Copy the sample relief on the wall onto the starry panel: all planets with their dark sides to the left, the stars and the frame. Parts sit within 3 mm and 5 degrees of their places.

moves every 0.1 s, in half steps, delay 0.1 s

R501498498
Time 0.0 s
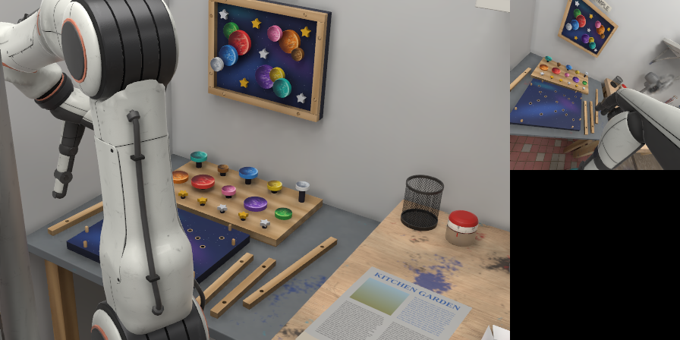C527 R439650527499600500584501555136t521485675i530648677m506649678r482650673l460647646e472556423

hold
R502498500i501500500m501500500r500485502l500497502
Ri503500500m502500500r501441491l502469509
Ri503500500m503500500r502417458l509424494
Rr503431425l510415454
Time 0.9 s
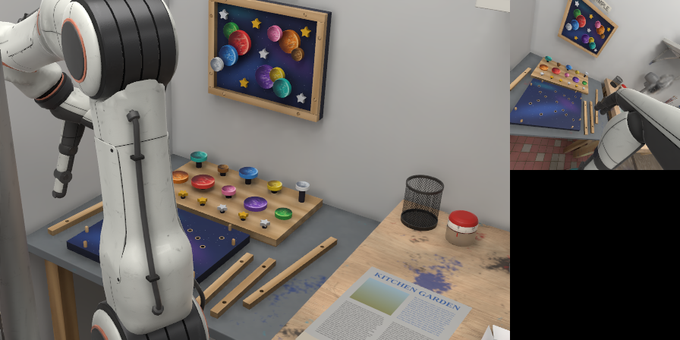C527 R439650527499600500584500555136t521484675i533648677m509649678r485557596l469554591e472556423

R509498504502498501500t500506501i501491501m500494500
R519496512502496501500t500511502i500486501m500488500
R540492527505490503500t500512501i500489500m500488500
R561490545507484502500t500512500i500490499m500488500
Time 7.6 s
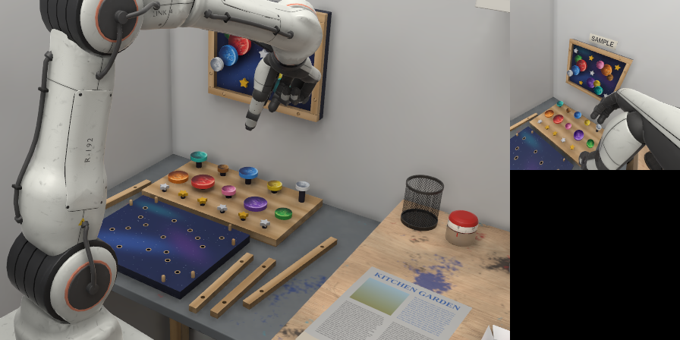C527 R510638584470593520535491593076t521518677i534615678m509615678r486557594l469555585e454558465

R544498471500506500500 B499512513
R540498473 B500511512
R535498477498504498500 B500510511
R534498477498504500500 B499509510
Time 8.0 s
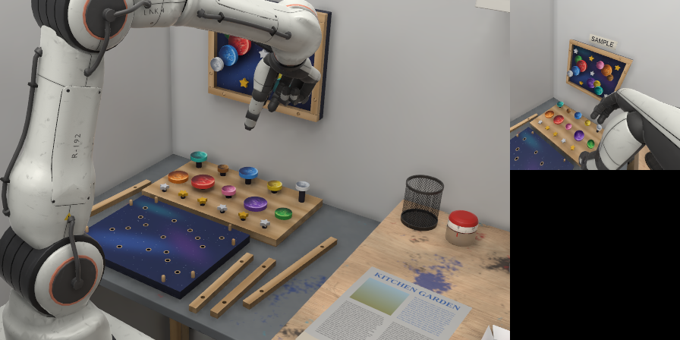C527 R509638585470593520535491593076t521518677i534615678m509615678r486557594l469555585e451558468

R530498478500504500500 B499508508
R525498482 B500507507
R521500485500502500500 B500505506
R516500489 B500504505
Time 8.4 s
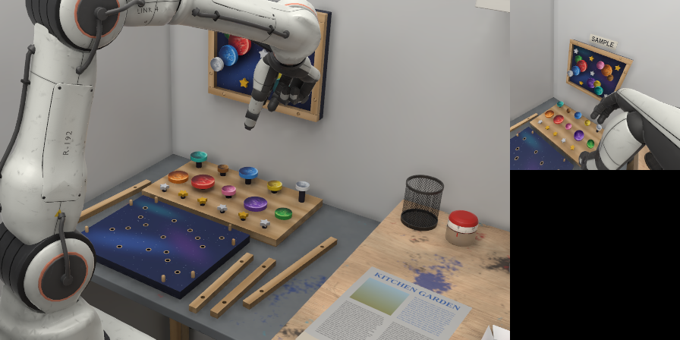C527 R510638585470593520535491593076t521518677i534615678m509615678r486557594l469555585e449559470

R514498490500502500500 B500503504
R509498494 B500503503
hold
hold
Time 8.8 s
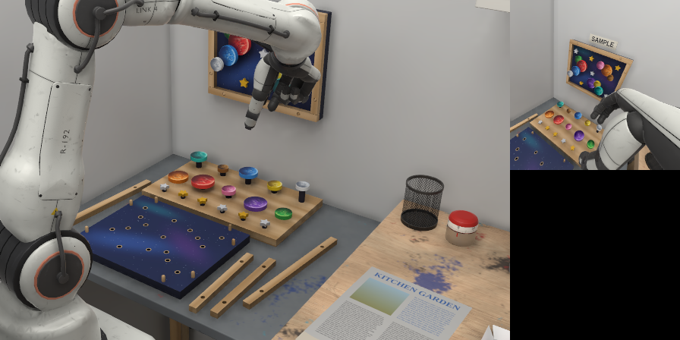C527 R510638585470593520535491593076t521518677i534615678m509615678r486557594l469555585e448559471

hold
E497499
E480495
E449489
E415481
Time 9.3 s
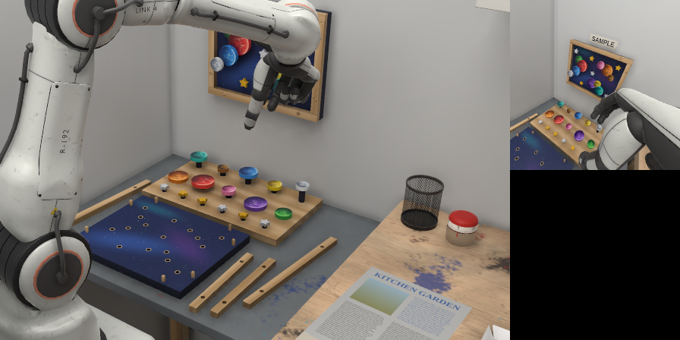C527 R510638585470593520535491593076t521518677i534615678m509615678r486557594l469555585e448559471

E388475
E375472
E379473
E400478
